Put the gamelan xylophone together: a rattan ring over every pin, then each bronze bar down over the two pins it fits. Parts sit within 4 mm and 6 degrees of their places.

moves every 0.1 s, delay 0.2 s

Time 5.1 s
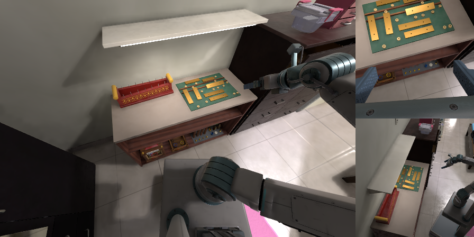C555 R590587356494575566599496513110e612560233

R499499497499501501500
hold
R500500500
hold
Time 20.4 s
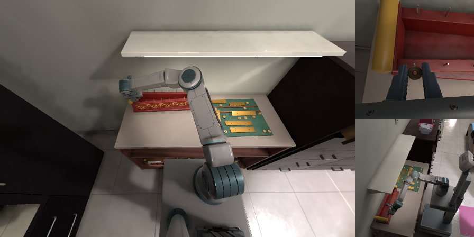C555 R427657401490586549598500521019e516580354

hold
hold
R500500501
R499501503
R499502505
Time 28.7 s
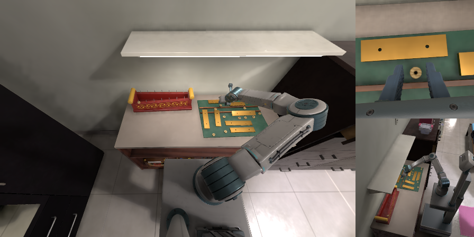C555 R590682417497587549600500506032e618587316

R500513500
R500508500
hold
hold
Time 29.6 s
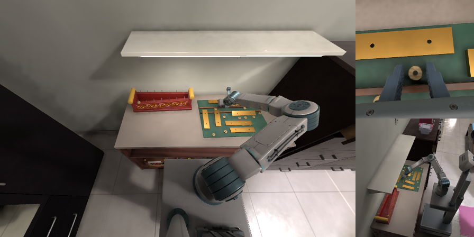C555 R590690417497587549600500505026e618591318

hold
hold
R500488500
R499475500
R495461500
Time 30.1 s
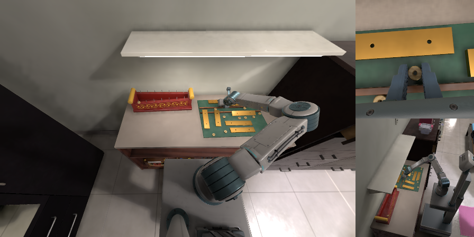C555 R590690417497587549600500506019e618592317

R488454501e494471493
R474457502500499500500e490473499
R461465503500498500500e486477506
R452472505500498500500e483480512
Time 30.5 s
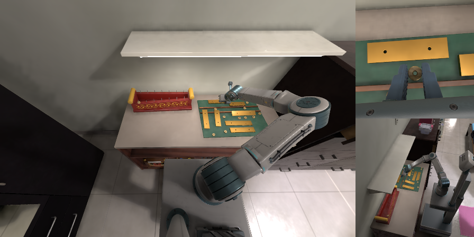C555 R588675417497587550600500505019e616582315

R450476505500498500500e481483515
R448479505500497500500e479485517
R447481504500497500500e478487518
R447483504500497500500e477489519
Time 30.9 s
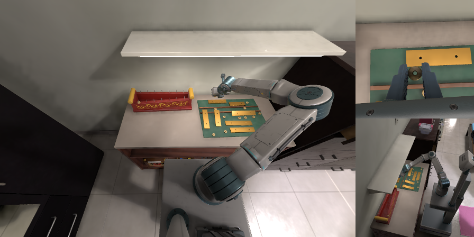C555 R569662418496587550600500508019e610573319

R447485505500497500500e476491520
R446489505500497500500e475494521
R445493505500497500500e473497523
R445497504500497500500e472501524
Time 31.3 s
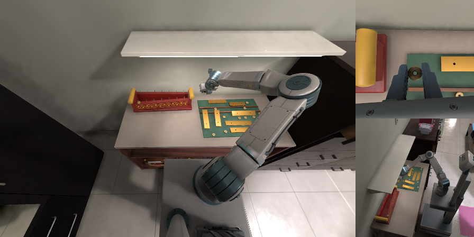C555 R550656419494587549599500512019e600568327

R445499505500496500500
R445500505500496500500
R445500505500497501500
R445500504501497501500e467507522
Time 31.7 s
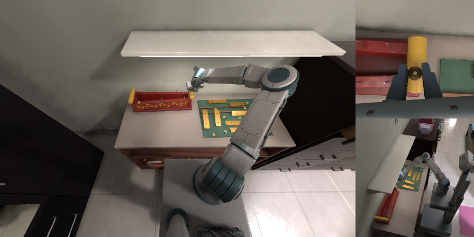C555 R524653421492587549598500517019e587568337

R445500504501497500500e466509521
R445500504500496500500e463510521
R445500505500497500500e462510519
R445500505500497500500e460510517
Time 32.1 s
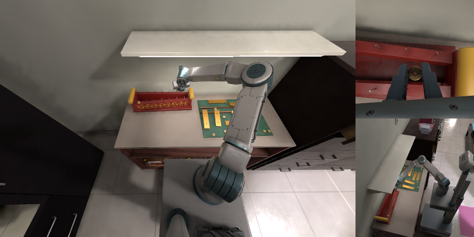C555 R500653423489587549598500522019e573570346

R445500504500497500500e459511515
R445500504500497500500e458512513
R445499505501497500500e457513511
R445499505501497500500
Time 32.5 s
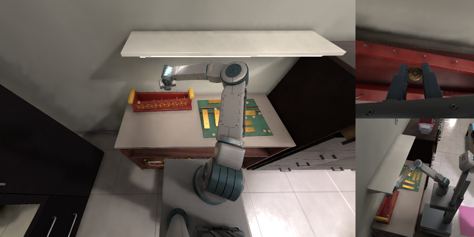C555 R477654425487587548596500526019e556575353

R445499504
R445500504500498501500
R445500505500498501500
R447503505
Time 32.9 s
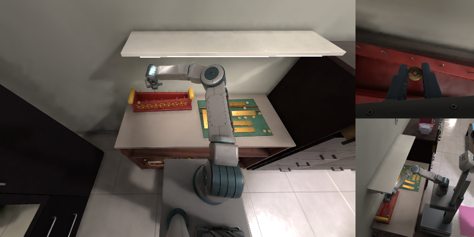C555 R453654426486587548595499530019e536581357

R451507504501499500500
R464512503
R480515502
R493510501
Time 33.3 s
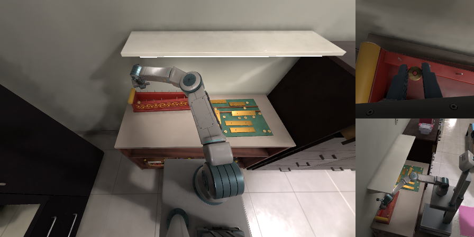C555 R431655428484587547595500532019e515589356

hold
hold
hold
hold
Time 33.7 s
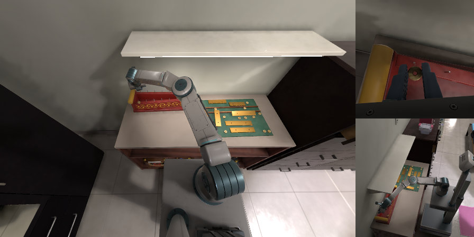C555 R425659428484587547595500532019e509593355

R498501506
R497503511
R496507510
R498508507
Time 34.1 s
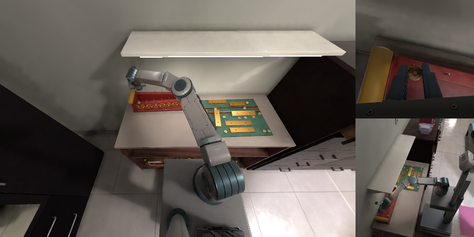C555 R425660430484587548595500532019e508594355

R499510504
R499511502
R500512500
R501512500
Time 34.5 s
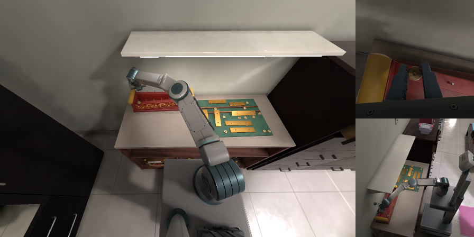C555 R424663433484587547595500532019e504598354

R501512500
R501511500
R500506500
R500502500
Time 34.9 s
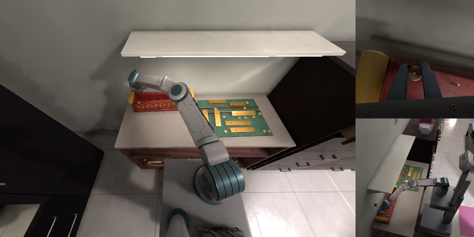C555 R424669433484587548595500532019e504601355

hold
hold
R501501500500500500513
hold
hold
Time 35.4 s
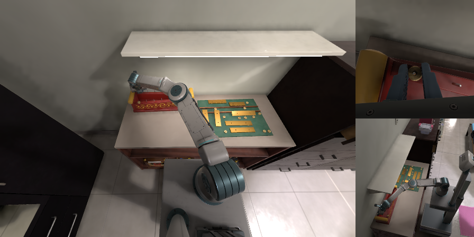C555 R424670433484586548595500532019e504602355

hold
R500492500
R500481500
R506469498
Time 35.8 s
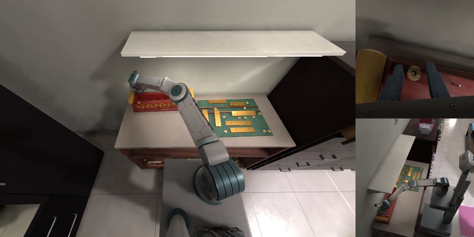C555 R424670433484586548595500532032e504602355

R517461495e524474505
R532466491
R545481487499501500500
R553494485499502500500
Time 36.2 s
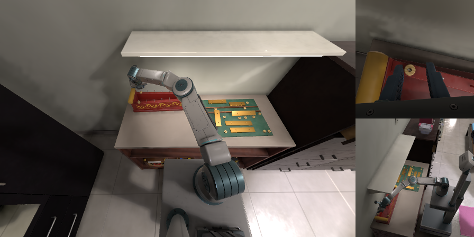C555 R429656431484586548595500532032e509594356

R556499484499502500500
R557500484500502500500
R557501484500503500500e552480493
R556501483499503500500
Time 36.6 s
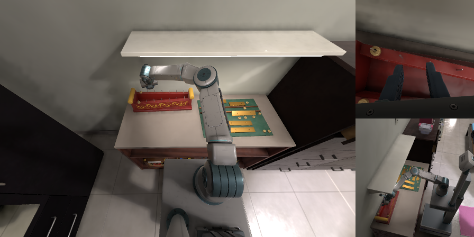C555 R451653425485586548595500530032e532582357

R556501484499503500500
R556501484499503499500
R556501484499503499500e544485482
R555500484499503500500e544487480
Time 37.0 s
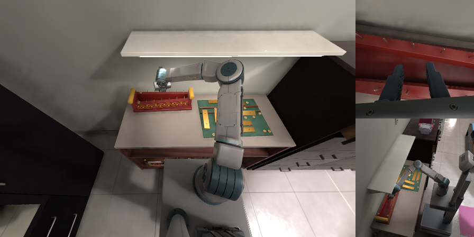C555 R475653419487586549597500526032e553573353

R555500484500503500500e542486477
R556500484500503500500e539486475
R555500484499503500500e538487473
R556500485499504500500e536488471
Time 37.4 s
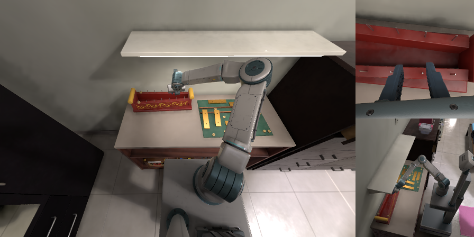C555 R498653412489586549598500522032e571566344

R555500485500504500500e534489469
R555500484500503499500e532490467
R556500484500503499500e531491466
R556502484500503500500e529493466
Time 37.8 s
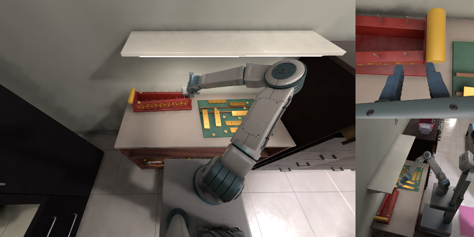C555 R519653407491586549599500517032e587561332

R555506484499503500500e527496467
R554509484499503500500e525500468
R554512485500503500500e524503469
R554516485500503500500e523505471
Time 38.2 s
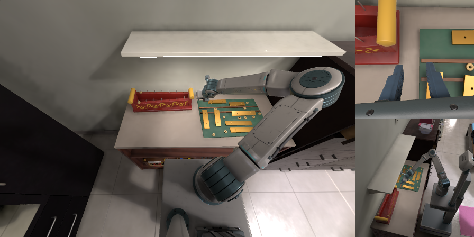C555 R545654399494587550599500512032e600558318

R553518485500503500500e522508473
R551520485e521510474
R551521485500502500500e519512475
R549524486500503499500e518515479
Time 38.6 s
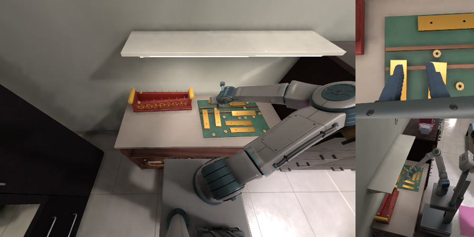C555 R568661393496587550600500508032e610560305

R545529487e518519483
R535530490500501500500e517522488
R520528494e514523495
R508519498e509517499
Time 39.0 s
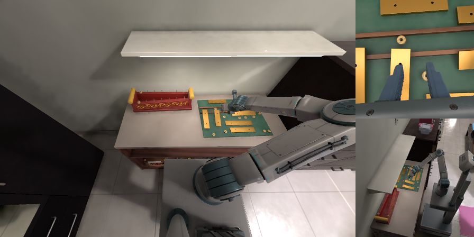C555 R588672388498587550600500505032e618566296

R502509500
hold
hold
hold
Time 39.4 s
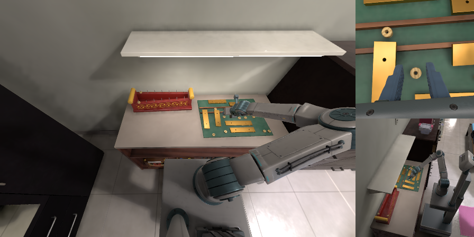C555 R591679387497587550600500505032e622574295

hold
R500508500
R500517500
R500519500
R500516500
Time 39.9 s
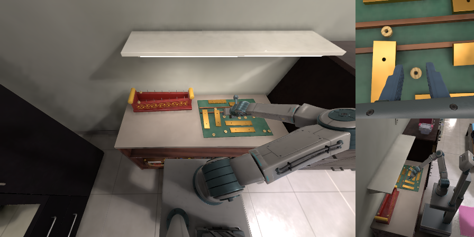C555 R591681387497587550600500505032e623575295

R500515500
R500514500
R500508500
hold
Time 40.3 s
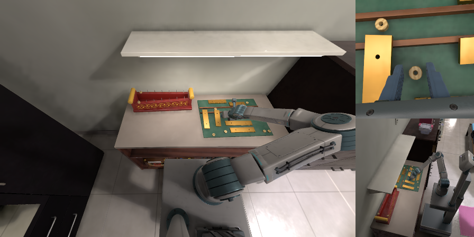C555 R591688387498587550600500505032e625582296

R500500500
hold
R500500500500500500485
hold
hold
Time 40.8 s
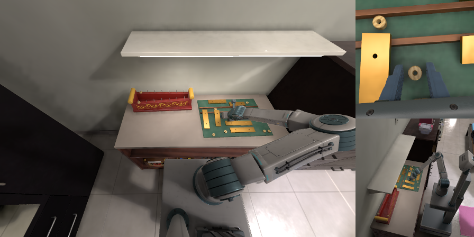C555 R591690387498587550600500505032e626584297

hold
hold
R500500500500500500496
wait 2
R500488500
R499475500e492475497
R494461501e487464496
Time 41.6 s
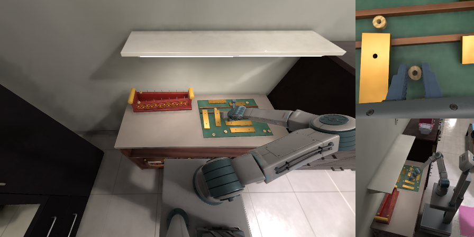C555 R591689387497587550600500505020e626584297

R488455502e482459497
R475458503e480463502
R462465504e481473508
R453473505e483481515
